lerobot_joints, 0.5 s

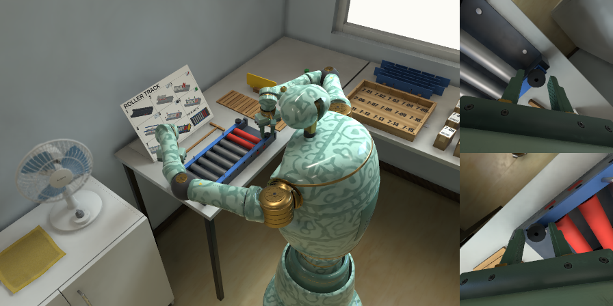R joints 96 67 -90 126 -129 105 -122, 416 -289 871, 0 -1 -100, 54 84 -1, 41. L joints 96 16 -83 60 -134 110 121, 634 121 875, 0 -1 -100, 92 40 0, 41. Torso joints 237. Base. Camera -208 875 1998, 43 -59 -69, -83 -55 -5
{"right_j1.pos": 96.1, "right_j2.pos": 67.4, "right_j3.pos": -90.0, "right_j4.pos": 126.1, "right_j5.pos": -128.8, "right_j6.pos": 105.4, "right_j7.pos": -121.8, "right_grip.pos": 37, "left_j1.pos": 95.6, "left_j2.pos": 15.8, "left_j3.pos": -83.1, "left_j4.pos": 59.7, "left_j5.pos": -133.8, "left_j6.pos": 110.3, "left_j7.pos": 121.4, "left_grip.pos": 37, "t1.pos": 237.4, "forward.pos": 0.0, "left.pos": 0.0, "turn_left.pos": 0.0}

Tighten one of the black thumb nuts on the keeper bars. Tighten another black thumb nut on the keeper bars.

{"right_j1.pos": 98.1, "right_j2.pos": 67.4, "right_j3.pos": -92.3, "right_j4.pos": 126.3, "right_j5.pos": -128.0, "right_j6.pos": 104.0, "right_j7.pos": -143.4, "right_grip.pos": 37, "left_j1.pos": 92.9, "left_j2.pos": 15.5, "left_j3.pos": -77.9, "left_j4.pos": 60.0, "left_j5.pos": -140.7, "left_j6.pos": 114.2, "left_j7.pos": 163.1, "left_grip.pos": 37, "t1.pos": 237.4, "forward.pos": 0.0, "left.pos": 0.0, "turn_left.pos": 0.0}
